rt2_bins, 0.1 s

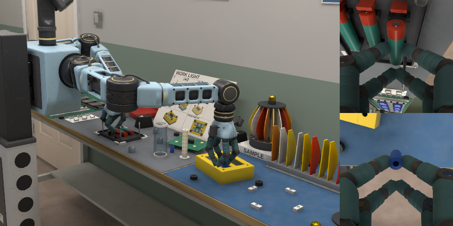R 304 -646 105, 0 0 -100, 4 -100 0, 9, tips 19 -13 130, 19 12 130, -19 5 130, -19 -6 130. L 338 24 52, 10 42 -90, -99 0 -11, 10, tips 18 12 130, 19 -14 131, -19 -5 128, -19 4 128. Base. Camera -656 -1522 604, 63 73 -26, 76 -64 2

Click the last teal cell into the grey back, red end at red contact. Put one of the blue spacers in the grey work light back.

0 128 128 128 128 128 128 255 128 128 128 128 128 128 128 128 128 128 128 128 128 128 125 128 128 128 255 128 128 128 128 128 128 128 128 128 128 128 128 128 128 128
